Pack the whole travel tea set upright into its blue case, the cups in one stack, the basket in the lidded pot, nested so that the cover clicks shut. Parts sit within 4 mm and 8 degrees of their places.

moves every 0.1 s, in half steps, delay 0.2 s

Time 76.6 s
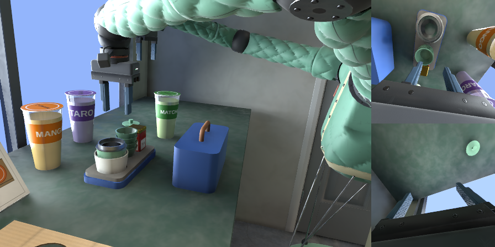C517 R459521562500600500460500408110e576492605 L460545422501600507404499527052e536477315

L496472612513500497500e451456585
L496478612513500497500e456452590
L494484612513500497500e456464590
L494496612515500497500e450490587
L494506612515500497500
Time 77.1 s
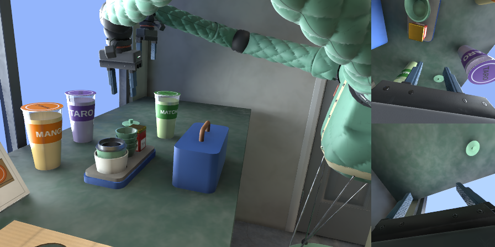C517 R460521562500600500460500408110e576492605 L458539454505598519404500527052e523464338

L493518605513500497500
L495528608513500497500
L494540601513500497500
L496550594513500497500
L496562585511500498500
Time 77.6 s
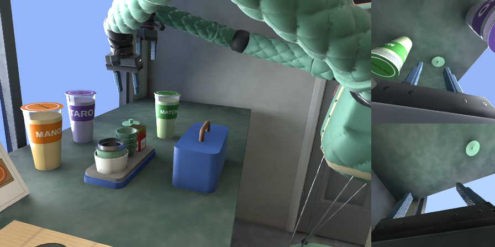C517 R459521562500600500460500408110e576492605 L456545480508595529404500527052e514464354

L496570577511500498500
L497566565509500498500
L498558551508500500500e472538559
L500544535e479522553
L500530518504498501500e486512540
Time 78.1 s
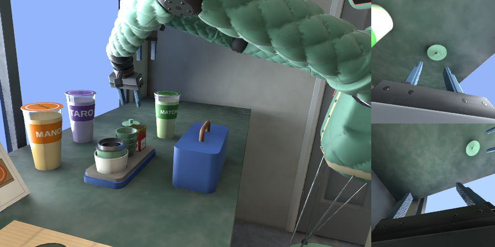C517 R459521562500600500460500408110e576492605 L454562501511592537404501527052e505472371

L502516509e489510530
L503506503500500500500
hold
hold
hold
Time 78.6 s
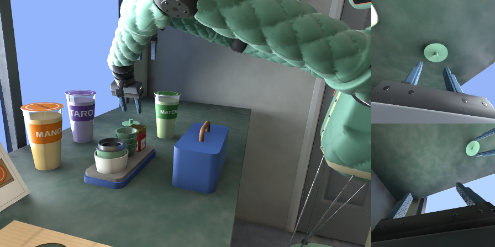C517 R459521562500600500460500408110e576492605 L454568505511591539404500527052e503473377

hold
L500510500e491516519
L500522500e490516524
L502530500e489516528
L501530502e491510531
L502526500e491510529
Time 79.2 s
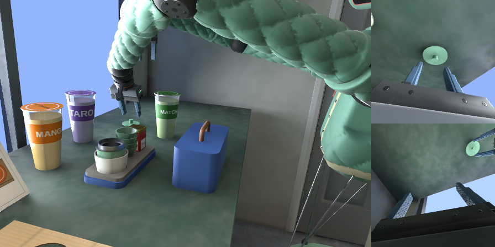C517 R459521562500600500460500408110e576492605 L454572505511591539404500527052e503473378

L502516500e491516522
L502508499e491516519
hold
hold
L503496503500500500460
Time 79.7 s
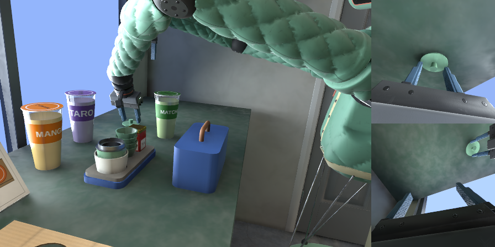C517 R459521562500600500460500408110e576492605 L454578505511591539404500527052e502472381

L503496503500500500460
L502496500500500500463
hold
hold
hold
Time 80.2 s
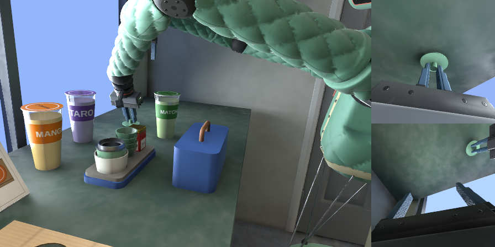C517 R459521562500600500460500408110e576492605 L454578505511591539404500527017e502472381

hold
L502496500500500500504
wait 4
L504470501500500502490
L504442499
L504414493
L506400485
L505398472
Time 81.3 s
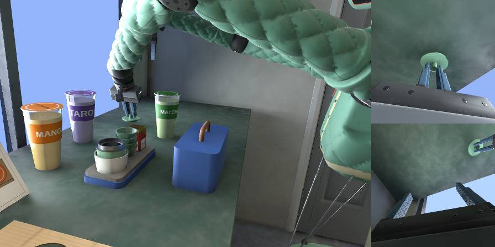C517 R459521562500600500460500408110e576492605 L454570505510591539404500527017e503470380

L506404458e518476467
L508426434e520486451
L510448416e524496436
L510472399e524510424
L512490396e522520423
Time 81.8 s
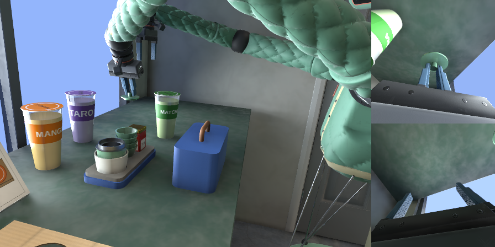C517 R459521562500600500460500408110e576492605 L455546490510591539404499527017e513459363

L512496396e524524424
L511498394e526526424
L512498396e527528428
L512496398e531528429
L512498396
